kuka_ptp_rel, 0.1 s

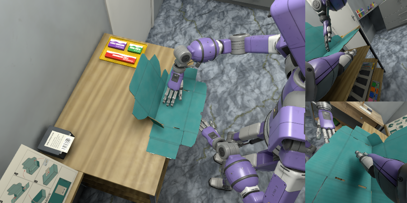R joints 54 29 -45 85 64 -81 -44, 462 -117 880, -7 -22 -97, 18 96 -23, 27, tips 55 104 75, 27 144 97, 4 149 107, -18 145 97. L joints 7 45 -53 118 3 -32 23, 255 60 781, 12 -12 -99, -68 71 -17, 28, tips 55 -104 74, 27 -144 96, 4 -150 106, -18 -145 97. Torso joints 510. Base. Camera 379 555 1994, 15 -45 -88, -96 -29 -2

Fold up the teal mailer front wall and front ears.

R: PTP_REL {A1 -0.23, A2 -0.38, A3 -0.18, A4 -0.98, A5 -0.26, A6 0.67, A7 -0.62}
R: GRIP(29.2)
R: SET_middle({middle_x -0.2, middle_y 2.4, middle_z -2.3})
L: PTP_REL {A1 0.07, A2 0.03, A3 -0.01, A4 -0.03, A5 0.09, A6 0.03, A7 -0.01}
